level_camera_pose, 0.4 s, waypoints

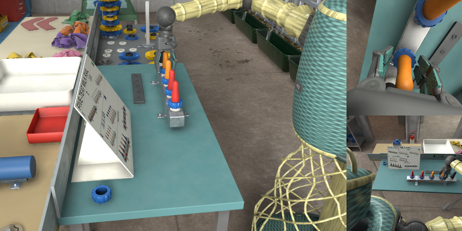R -27 606 1520, 0 100 0, -96 0 -28, 64. Base. Camera 717, 1 50 87, 100 -2 0
R493652630500600500404500472064 B500500500

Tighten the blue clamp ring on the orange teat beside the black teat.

R493651630500600500455500411064
